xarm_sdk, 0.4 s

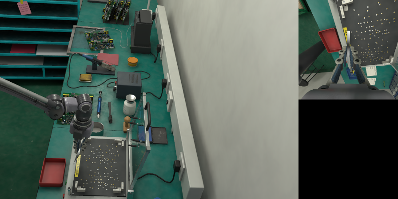R 366 -199 918, -5 5 -100, 52 -85 -7, 7. Camera -198 -894 1911, 63 46 -63, 66 -74 13
arm.set_servo_cartesian([365.7, -199.1, 917.6, -176.2, 0.9, 31.5])
arm.set_gripper_position(58)

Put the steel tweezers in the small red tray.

arm.set_servo_cartesian([305.8, -135.6, 896.0, -171.6, 2.6, 19.0])
arm.set_gripper_position(2)
